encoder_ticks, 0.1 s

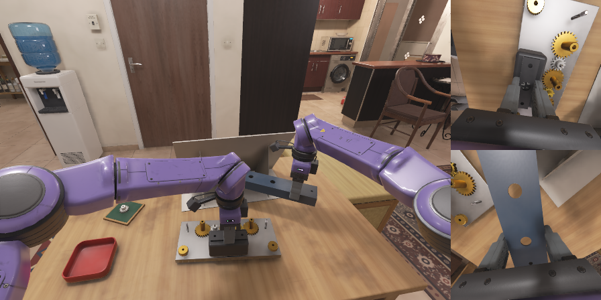R joints 115 19 50 50 96 102 -80, 643 -227 122, 0 0 -100, 93 -37 0, 62. L joints 117 10 64 83 94 90 129, 498 -7 84, 0 0 -100, 100 5 0, 25. Torso joints 574. Base. Camera 126 0 568, 86 0 -50, 0 -100 0
3354,2269,2621,2619,3144,3205,1140,62,3376,2163,2778,2989,3113,3067,3517,25,574,0,0,2048

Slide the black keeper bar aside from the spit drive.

3355,2272,2623,2622,3145,3203,1141,52,3377,2162,2779,2991,3113,3067,3519,36,574,0,0,2048
